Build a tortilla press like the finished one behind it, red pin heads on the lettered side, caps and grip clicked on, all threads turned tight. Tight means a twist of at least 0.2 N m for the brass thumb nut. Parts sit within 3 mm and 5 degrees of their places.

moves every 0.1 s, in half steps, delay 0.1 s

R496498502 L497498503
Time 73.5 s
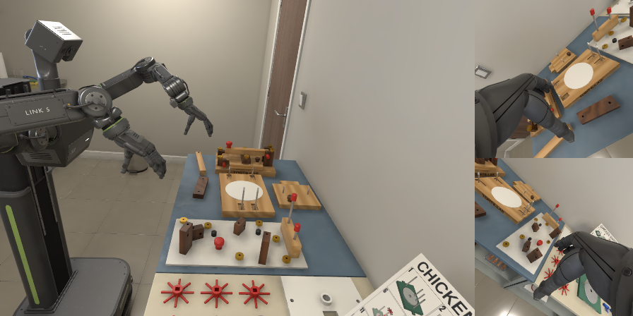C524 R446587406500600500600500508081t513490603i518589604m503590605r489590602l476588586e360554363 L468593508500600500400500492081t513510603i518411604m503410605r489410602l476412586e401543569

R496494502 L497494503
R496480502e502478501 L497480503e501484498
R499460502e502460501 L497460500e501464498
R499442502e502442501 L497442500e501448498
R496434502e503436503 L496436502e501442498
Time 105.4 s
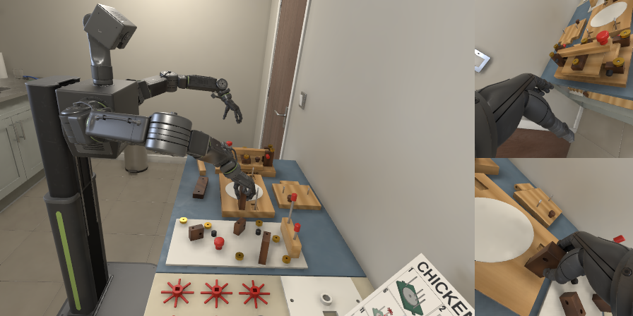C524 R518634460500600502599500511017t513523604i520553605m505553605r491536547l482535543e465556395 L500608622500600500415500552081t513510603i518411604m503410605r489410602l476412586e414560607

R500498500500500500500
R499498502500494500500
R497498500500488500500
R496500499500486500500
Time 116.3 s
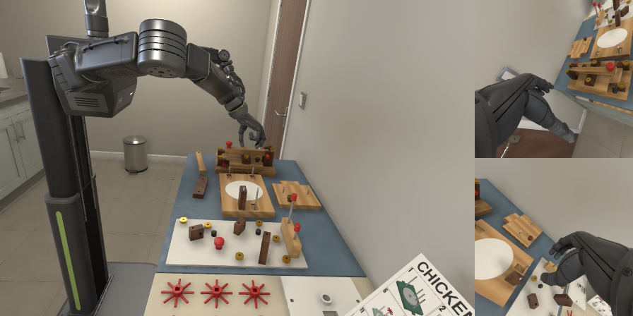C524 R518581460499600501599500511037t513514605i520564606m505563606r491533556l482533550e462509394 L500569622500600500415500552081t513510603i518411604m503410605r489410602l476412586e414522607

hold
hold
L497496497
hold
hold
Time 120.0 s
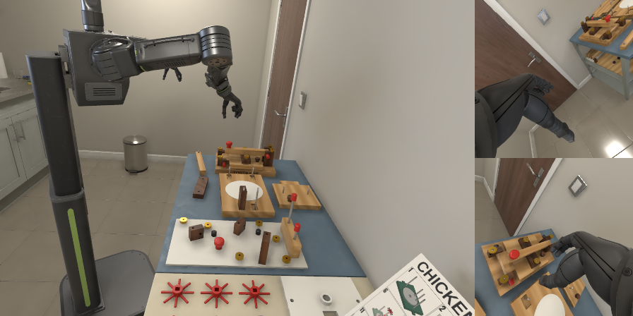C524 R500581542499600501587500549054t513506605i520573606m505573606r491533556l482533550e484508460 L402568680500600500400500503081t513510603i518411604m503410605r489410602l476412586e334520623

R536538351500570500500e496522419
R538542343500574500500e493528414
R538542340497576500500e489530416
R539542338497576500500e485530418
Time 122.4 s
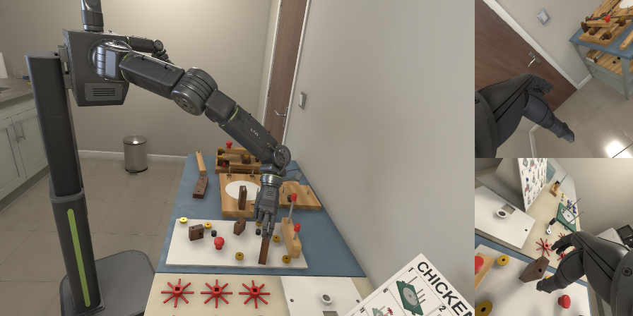C524 R534622402499600500481500402065t513501605i520578606m505578606r491533556l482533550e475535422 L402568679500600500400500502081t513510603i518411604m503410605r489410602l476412586e335520623

hold
hold
hold
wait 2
R500498500
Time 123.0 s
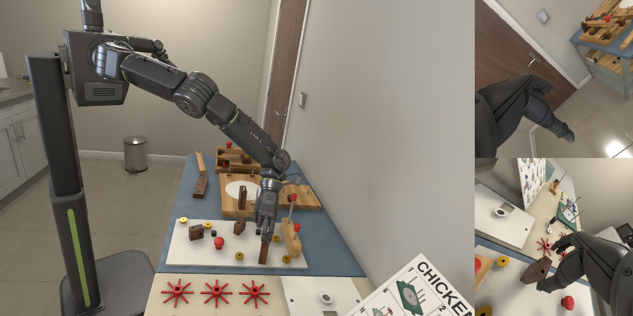C524 R534624402500600499480499402065t513501605i520578606m505578606r491533556l482533550e476537424 L402568679500600500400500502081t513510603i518411604m503410605r489410602l476412586e335520623

hold
hold
R497498500
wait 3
R498516499t500504500i500497500m500496500
R497534497503498500500
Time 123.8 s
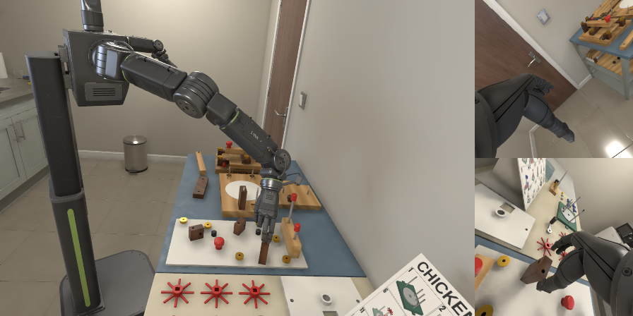C524 R534624402500600499480499402065t513501605i520578606m505578606r491533556l482533550e476537424 L402568679500600500400500502081t513510603i518411604m503410605r489410602l476412586e335520623

R497550497t500504500m500495500e501546521
R498554499t500504500i500497500m500495500e498552527
R497550500500498500500t500504500m500495500
R497540500t500504500i500497500m500495500
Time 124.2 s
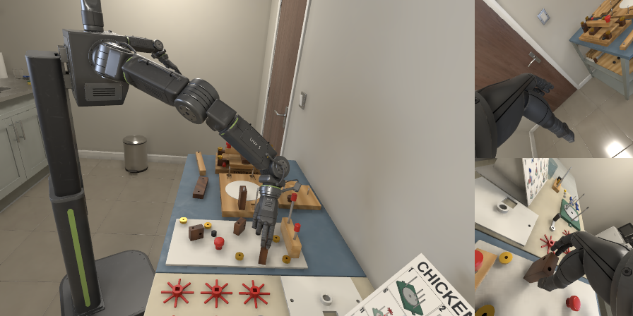C524 R534631402500600501480500402056t513505605i520574606m505572606r491533556l482533550e476543427 L402568679500600500400500502081t513510603i518411604m503410605r489410602l476412586e335520623

R496524499t499504500i500497500m500495500
Rt499504500i500497500m500494500
Rt500504500i500496500m500494500
Rt500504500m500494500
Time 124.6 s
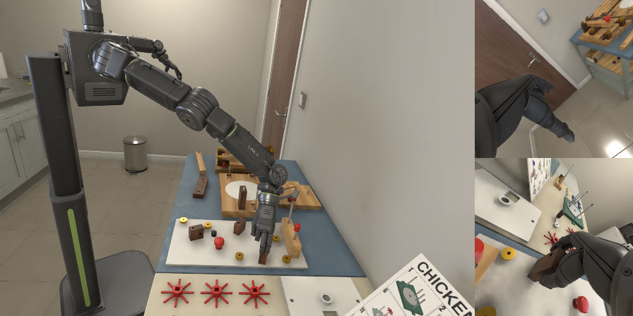C524 R534636402500600500481500402046t512510605i520571606m505566606r491533556l482533550e476548430 L402568679500600500400500502081t513510603i518411604m503410605r489410602l476412586e335520623

Rt500499500i500496500m500500499
Ri500495500
Ri500494500
Ri500494500
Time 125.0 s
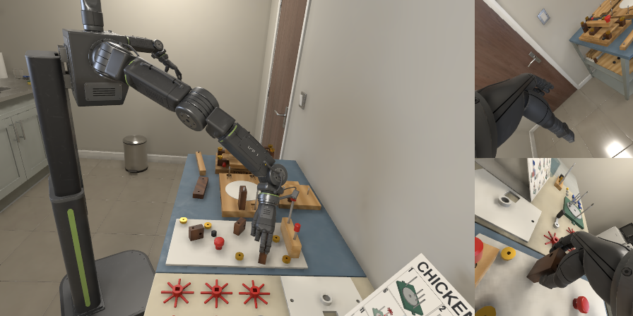C524 R533636402500600500481500402043t513509605i520566606m505565605r491533556l482533550e476548430 L402568679500600500400500502081t513510603i518411604m503410605r489410602l476412586e335520623

Rt500502500i500498499
Rt501509499i499497499m500497499r500500499l500500499
Rt501515498i499495499m500494499r500500497l500500498
Rt501517498i499492499m500493499
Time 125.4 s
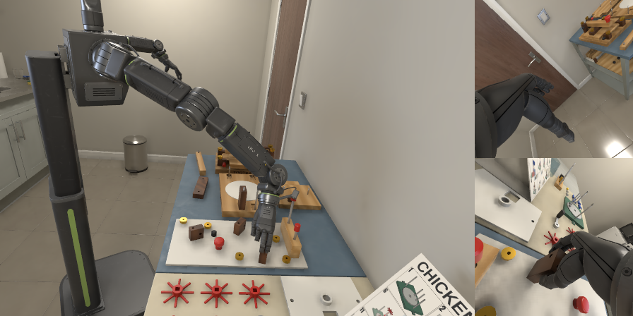C524 R533636402500600500481500402042t512509605i520563605m505564605r492533555l482533550e476548430 L402568679500600500400500502081t513510603i518411604m503410605r489410602l476412586e335520623

Rt501515498l501500498
Rt501516498i499489498m500492498r500500498l501500498
R498486499i499490498r500500498
R500462500r500500498l500500498
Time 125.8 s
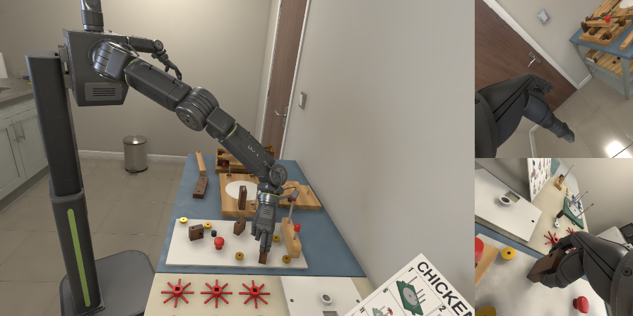C524 R533636402500600500481500402039t513511604i520563605m505563605r492533552l483533547e476548430 L402568679500600500400500502081t513510603i518411604m503410605r489410602l476412586e335520623

R498428499
R497392497r500500498l500500498
R496374499
R496370499
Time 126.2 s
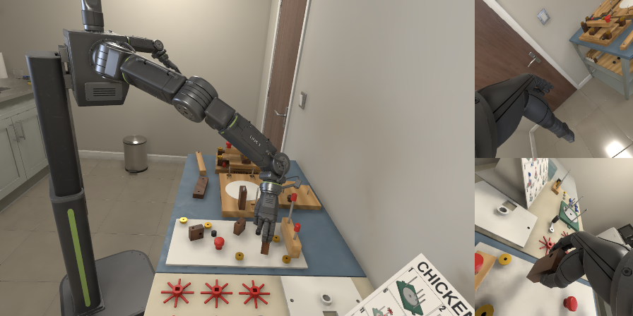C524 R534624402500600500481500402039t512511605i520563605m505563605r492533550l482533545e475540424 L403568679500600500400500502081t513510603i518411604m503410605r489410602l476412586e334520623

R497376500r500501498l500501499e478432454
R499382507500490500500e481424466 Le506498499
R500406510500484500500e485430480
R498442506
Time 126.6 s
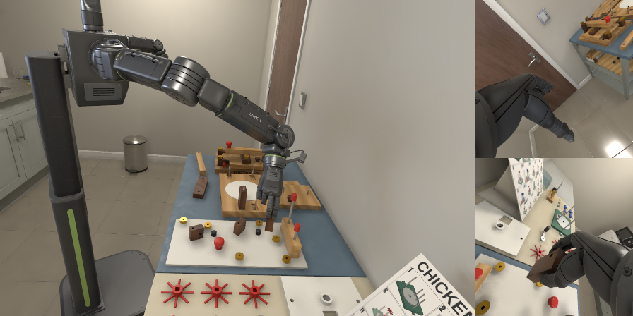C524 R534604403500600500484500401039t512511605i520563605m505563605r492534548l482534544e471528415 L402568679500600500400500502081t513510603i518411604m503410605r489410602l476412586e335520623

hold
hold
hold
hold
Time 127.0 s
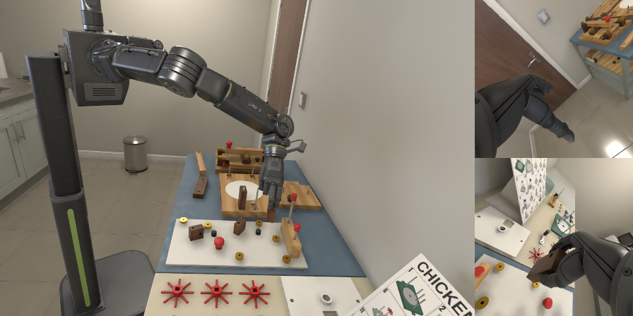C524 R534599403500600500488500401039t512511605i520563605m505563605r492534548l482534544e469523413 L402568679500600500400500502081t513510603i518411604m503410605r489410602l476412586e335520623

hold
hold
hold
R498496499
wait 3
R497500500
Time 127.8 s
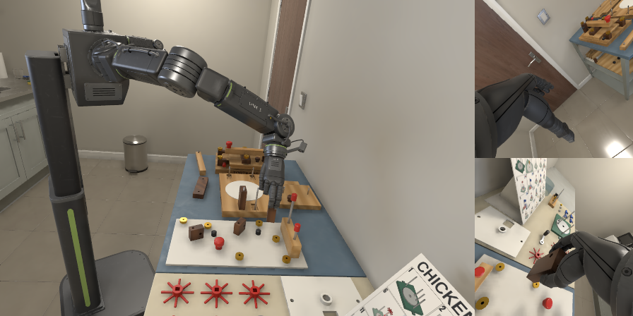C524 R534599403500600500488500401039t512511605i520563605m505563605r492534548l482534544e469523413 L402568679500600500400500502081t513510603i518411604m503410605r489410602l476412586e335520623

R497500503500498500500
R498502512500492500500
R500506526500484500500
R499510546500472500500e497508495
R498514563500460500500e495514491
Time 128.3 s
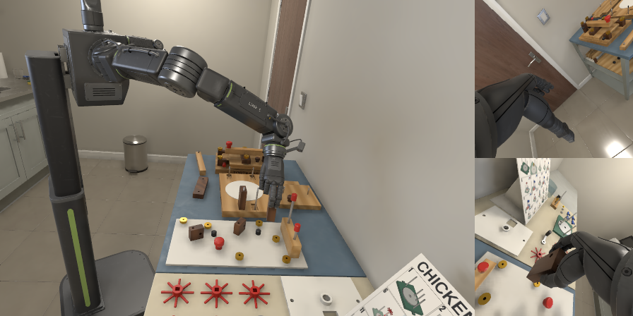C524 R534600406500600500493500400039t512511605i520563605m505563605r492534548l482534544e469523413 L402568679500600500400500502081t513510603i518411604m503410605r489410602l476412586e335520623

R497518583500446500500e493520486
R493520600503432500500e490520484
R490520613503418500500e487524484 Le503502503
R487516621503406500500e481524482
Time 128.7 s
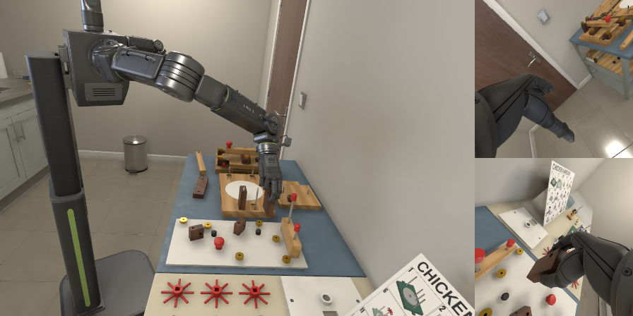C524 R534603420500600500525500403039t512511605i520563605m505563605r492534548l482534544e468525411 L402568679500600500400500502081t513510603i518411604m503410605r489410602l476412586e335520623

R482510620501400498500e481526479 Le503502503
R479504614501394498500e478524477
R477498608501392498500e475520474 Le503504503
R477494598503388500500e473514473 Le503504503
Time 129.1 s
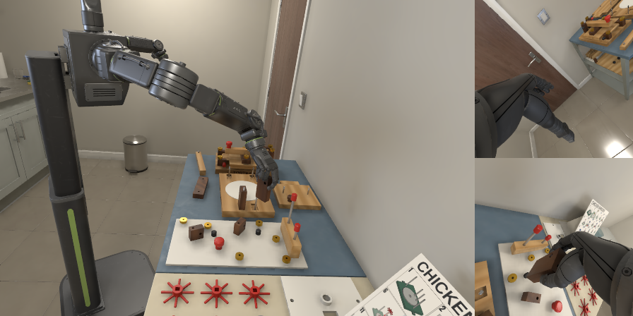C524 R532605439500600500573500432039t512511605i520563605m505563605r492534548l482534544e465529408 L402568679500600500400500502081t513510603i518411604m503410605r489410602l476412586e335520623

R476488589502386501500e473504476
R478484578502384501500e475496477
R480478569501386498500e477490481
R484476557501390498500e481494482
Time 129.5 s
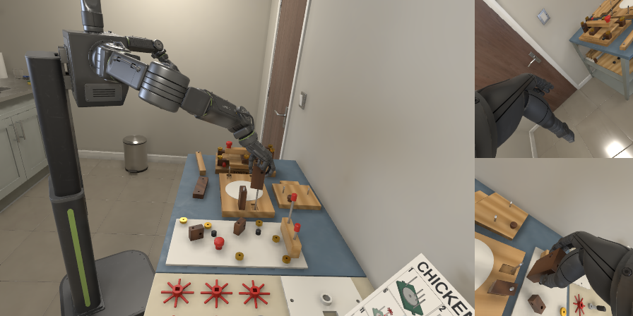C524 R529603454499600499599501489039t512511605i520563605m505563605r492534548l482534544e460531404 L402568679500600500400500502081t513510603i518411604m503410605r489410602l476412586e335521623

R489474545501400498500
R495474532503412500500
R498474524503424500500
R500474516503432500500i500491499r500501499l500501499
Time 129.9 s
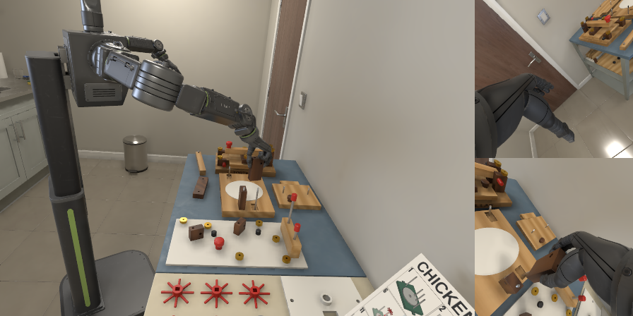C524 R527600462499600499590501544039t512511605i520563605m505563605r492534548l482534544e457530401 L402568679500600500400500502081t513510603i518411604m503410605r489410602l476412586e335521623

R503474513503438500500e505496507
R504474508501442498500e508496509
R505472504501444498500e511498512
R507470501501444498500r499501500e513502513
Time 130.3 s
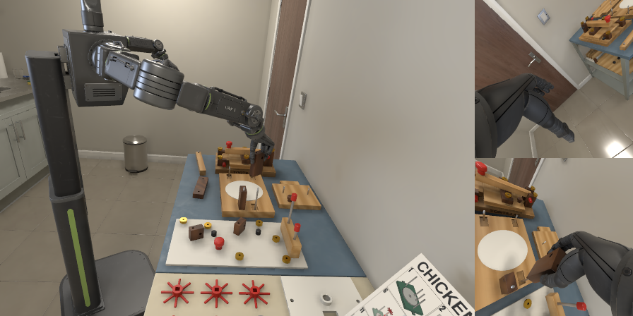C524 R528596464500600499569501572039t512511605i521563606m505563605r492535547l482535543e458529401 L402568679500600500400500502081t513510603i518411604m503410605r489410602l476412586e335520623

R508468496501446498500e516504515
R509468495501448498500e503586515 Le501502498
R509468492500452500500e504606521
R507472485502458501500e501620524
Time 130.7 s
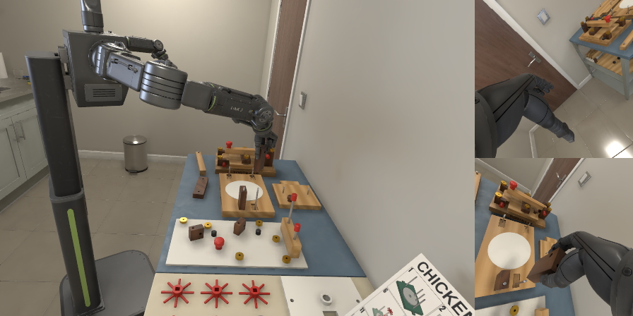C524 R529590465501600499545500589039t512511605i521563606m505563605r491536547l482535543e460529403 L402568679500600500400500502081t513510603i518411604m503410605r489410602l476412586e335521623

R508476465503462503500e497622523
R506482445505468504500e490610518
R505486437505478504500e489584514
R502490453502486501500
